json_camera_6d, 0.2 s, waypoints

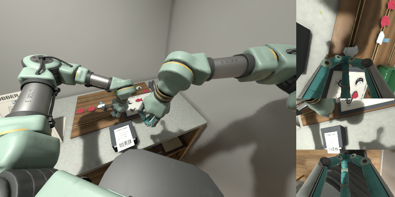R -4 88 406, -32 64 70, 91 40 5, 0, tips 0 -9 147, 5 3 145, -8 1 146. L -191 91 618, -37 59 72, -86 -51 -2, 0, tips 0 7 145, 5 -3 146, -5 -3 145. Base. Camera 538, 0 -74 -67
{"right": {"position": [-0.004, 0.088, 0.406], "rotation": [0.253, -0.653, 0.714, 0.914, 0.403, 0.045], "gripper": 0.000, "thumb": [0.000, -0.009, 0.147], "index": [0.005, 0.003, 0.145], "middle": [-0.008, 0.001, 0.146]}, "left": {"position": [-0.191, 0.091, 0.618], "rotation": [-0.356, 0.627, -0.693, -0.859, -0.511, -0.022], "gripper": 0.000, "thumb": [0.000, 0.007, 0.145], "index": [0.005, -0.003, 0.146], "middle": [-0.005, -0.003, 0.145]}, "base": [0.000, 0.000, 0.000]}

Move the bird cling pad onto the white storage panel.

{"right": {"position": [-0.004, 0.088, 0.406], "rotation": [0.253, -0.653, 0.714, 0.914, 0.403, 0.045], "gripper": 0.000, "thumb": [0.000, -0.005, 0.145], "index": [0.004, 0.000, 0.144], "middle": [-0.002, 0.001, 0.144]}, "left": {"position": [-0.163, 0.059, 0.617], "rotation": [-0.372, 0.622, -0.689, -0.854, -0.521, -0.010], "gripper": 0.028, "thumb": [0.000, -0.015, 0.130], "index": [-0.023, 0.013, 0.121], "middle": [0.022, 0.013, 0.121]}, "base": [0.000, 0.000, 0.000]}
